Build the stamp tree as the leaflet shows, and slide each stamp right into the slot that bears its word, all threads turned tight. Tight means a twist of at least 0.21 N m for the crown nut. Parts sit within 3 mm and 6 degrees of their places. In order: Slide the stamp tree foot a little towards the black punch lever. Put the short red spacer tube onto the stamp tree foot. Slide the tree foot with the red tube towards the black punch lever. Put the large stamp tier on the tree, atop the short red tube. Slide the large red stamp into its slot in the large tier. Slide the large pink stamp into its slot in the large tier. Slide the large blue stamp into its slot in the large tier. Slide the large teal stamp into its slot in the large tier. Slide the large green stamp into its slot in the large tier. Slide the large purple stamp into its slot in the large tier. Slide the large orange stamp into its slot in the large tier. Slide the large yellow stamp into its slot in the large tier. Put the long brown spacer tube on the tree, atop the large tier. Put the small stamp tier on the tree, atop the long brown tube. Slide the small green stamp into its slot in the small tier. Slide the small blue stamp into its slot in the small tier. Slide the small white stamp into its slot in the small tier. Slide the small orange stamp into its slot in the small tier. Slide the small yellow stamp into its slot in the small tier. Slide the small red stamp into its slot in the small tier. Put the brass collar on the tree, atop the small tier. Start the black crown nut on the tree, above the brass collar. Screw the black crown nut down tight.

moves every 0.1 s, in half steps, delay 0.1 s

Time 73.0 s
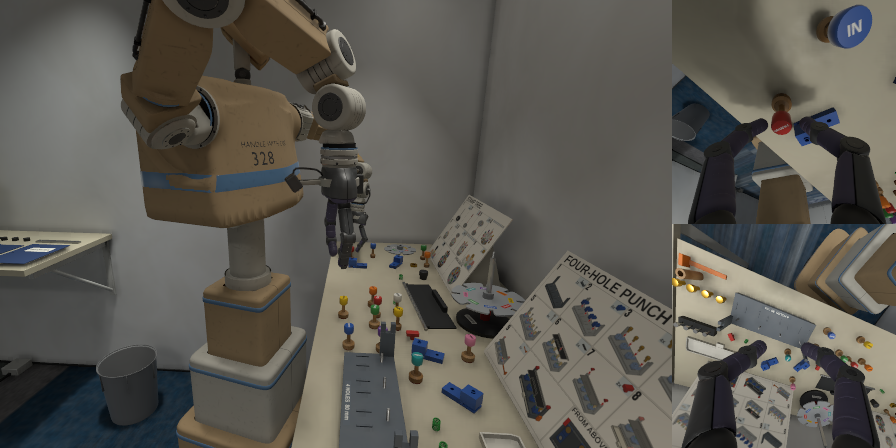C515 R501550393500600500471500596040t500471646i500528647e461457363 L515613588489598482583499445035t500526646i500474646e492500612

L497496503t500495499i500508498
Lt500501500i500499500
Lt500496499i500507498
Lt500502501i500497501
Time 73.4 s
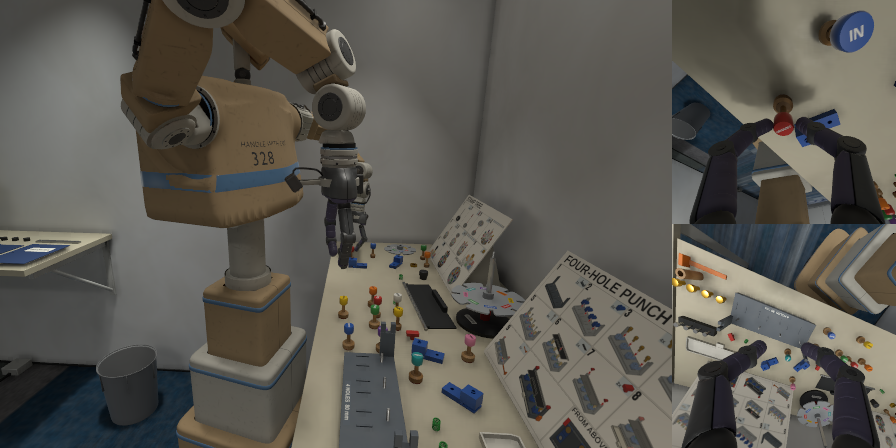C515 R501550393500600500471500596040t500471646i500528647e461457363 L515613589488598483584500445028t500523645i500479645e492500612

Lt500497501i500502501
Lt500497501i500501502
Lt500496500i500503501
Lt500495500i500504500
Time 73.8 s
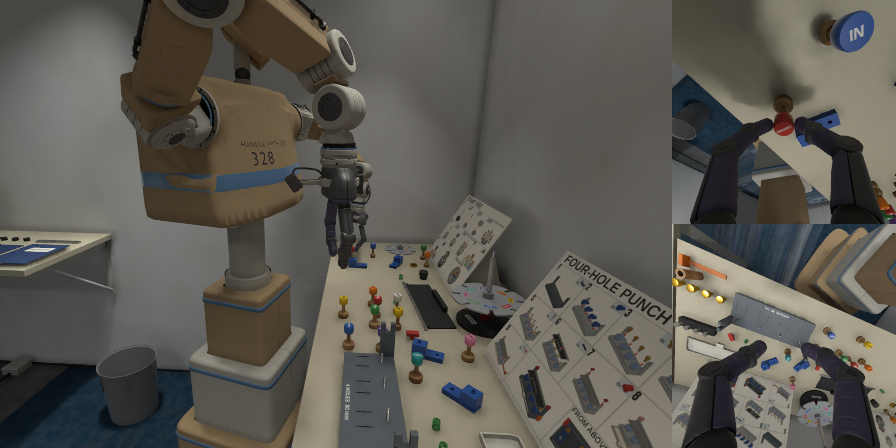C515 R501550393501600500471500596040t500471646i500528647e461457363 L515613589488598483584500445023t500520646i500481647e492500612

Lt500495500i500501500
Lt500496499i500507498
Lt500492496i500515494
Lt500489495i500522491
